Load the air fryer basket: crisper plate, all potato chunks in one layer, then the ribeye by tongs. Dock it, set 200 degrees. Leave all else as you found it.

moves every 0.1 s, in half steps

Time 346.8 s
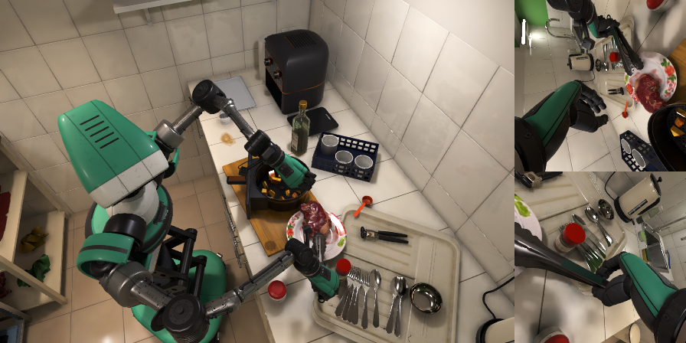C550 R545751340488598486597509478010t516533623i524558624m507558625r490543556l478542551e455702306 L534707415554573542451486586009t515465625i521441626m504441625r488440621l473438609e454677486

L537516513477472510500
L537518513477472508500
L535520513477472508500e511508489
R498500500 L535522513479470508500
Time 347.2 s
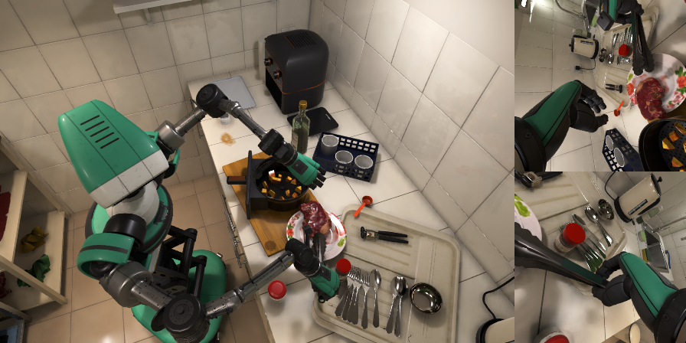C550 R545751340488598486597509478010t516533623i524558624m507558625r490543556l478542551e455702306 L542711418540584538435497576009t515465625i521441626m504441625r488440621l473438609e457680484

L537524513479470508500
L537526513479470510500
L539526513479470510500
L539530513479470508500
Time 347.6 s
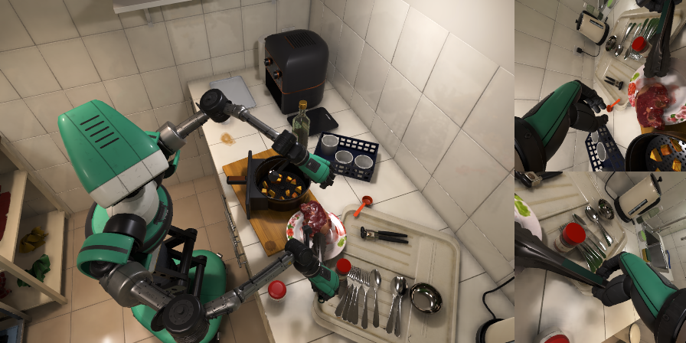C550 R545751340488598486597509478010t516533623i524558624m507558625r490543556l478542551e455702306 L550718421524592530418503557009t515465625i521441626m504441625r488440621l473438609e460683480

L539530513481470508500
L537530513481470508500
Rt502514496m499494497 L537532511481470508500
L539534511481470508500
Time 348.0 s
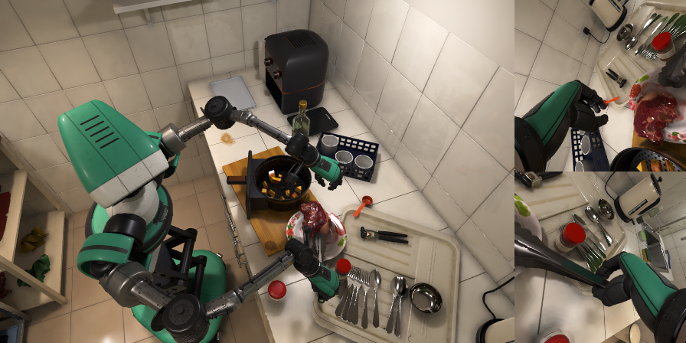C550 R545751340488598486597509478010t516533623i524558624m507558625r490543556l478542551e455702306 L558725423512597520407504537009t515465625i521441626m504441625r488440621l473438609e464688476

L539534511481470508500
L537536513479470508500e518520470
L537542513481470508500
L533562511483474507500
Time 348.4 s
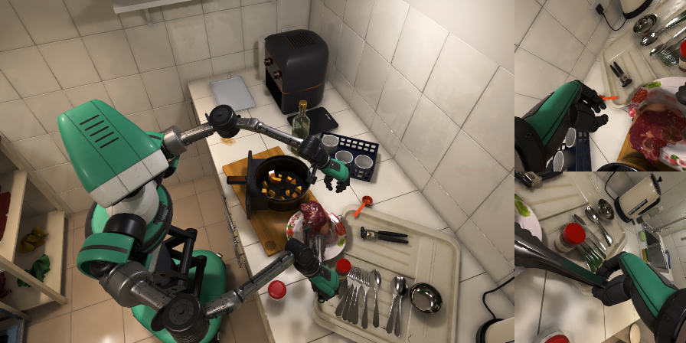C550 R545751340488598486597509478010t516533624i524557624m506557625r490543556l478542551e455702306 L566733426503600506401502515009t515465625i521441626m504441625r488440621l473438609e467693469

L525584506486480505500
L514590505492488503500
L504586502
L500570502e502522506
